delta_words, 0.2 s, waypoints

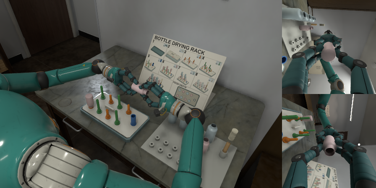R 18 531 628, -78 -1 62, 1 -100 0, 27, tips 0 -23 145, 12 23 146, -12 21 147. L -17 528 656, 77 -1 -63, -1 -100 0, 26, tips 0 22 145, 12 -21 146, -12 -21 146. Base. Camera 1508, 1 66 75, 100 -1 0

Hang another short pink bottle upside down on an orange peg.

R right 1 down 2 near 1 tipaway 0 open 4t500497500i500502500m500502500 L down 2 away 1 close 15t500486495i500511496m500511496
